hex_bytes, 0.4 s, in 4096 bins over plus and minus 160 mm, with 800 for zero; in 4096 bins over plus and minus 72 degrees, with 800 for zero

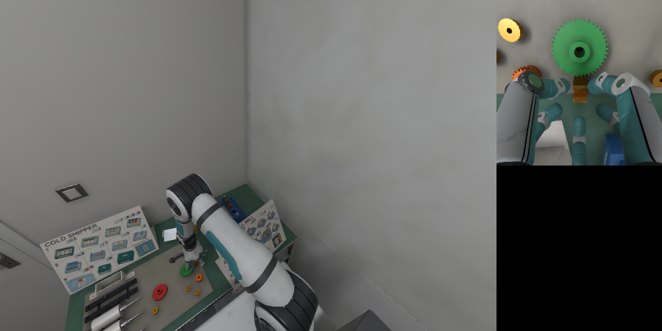R -286 967 419, 0 100 0, 34 0 94, 46, tips 0 -31 146, 29 -9 146, 18 25 147, -18 25 146, -30 -10 147. Base. Camera 1033, 0 60 80, 100 0 0

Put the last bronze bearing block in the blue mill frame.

80C8078EC800800800B50800800800800800800800800800800800800800800800800800800
